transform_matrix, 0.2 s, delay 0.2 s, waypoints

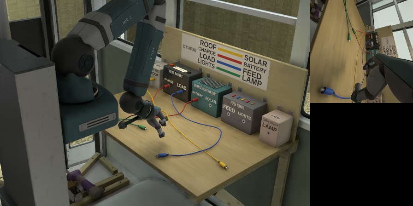R 431 39 80, 42 -37 -83, 73 68 7, 30, tips 16 16 107, 16 78 107, 7 43 74. Base. Camera -416 -890 806, 58 68 -44, 76 -65 1
matrix: -0.537 0.731 0.420 0.431 0.632 0.679 -0.373 0.039 -0.558 0.065 -0.827 0.080; gripper: 0.030; thumb: 0.016 0.016 0.107; index: 0.016 0.078 0.107; middle: 0.007 0.043 0.074
base: 0.000 0.000 0.000

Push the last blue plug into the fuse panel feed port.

matrix: -0.556 0.671 0.490 0.383 0.512 0.741 -0.435 0.017 -0.655 0.009 -0.755 0.038; thumb: 0.016 0.016 0.106; index: 0.016 0.079 0.107; middle: 0.007 0.044 0.073
base: 0.000 0.000 -0.001
